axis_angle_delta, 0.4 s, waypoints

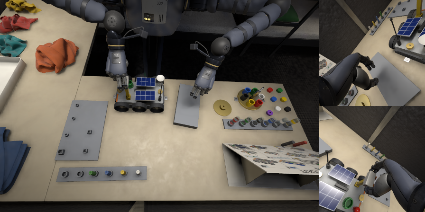R 488 -120 208, 0 2 -100, 100 0 0, 48, tips 15 15 124, 24 78 125, 6 78 125, -10 43 56, -22 42 51. L 479 210 133, 0 -1 -100, -91 42 0, 32, tips 15 -23 124, 24 -70 125, 6 -70 125, -10 -40 66, -21 -39 60. Base. Camera 883 -7 744, -46 6 -89, 1 100 6

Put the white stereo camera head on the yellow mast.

right position: 0.0 -0.1 -0.8; rotation: 0.55 -0.47 0.70 0.7; gripper: 3.4; thumb: 0.1 1.1 -0.2; index: 0.0 -0.6 -0.1; middle: 0.0 -0.6 -0.2; ring: 0.0 0.0 0.0; little: 0.0 0.0 0.0
left position: 0.0 -0.1 0.1; rotation: 0.49 0.44 -0.75 0.5; gripper: 3.2; thumb: 0.0 0.0 0.0; index: 0.0 0.0 0.0; middle: 0.0 0.1 0.0; ring: 0.0 0.0 0.0; little: 0.0 0.0 0.0
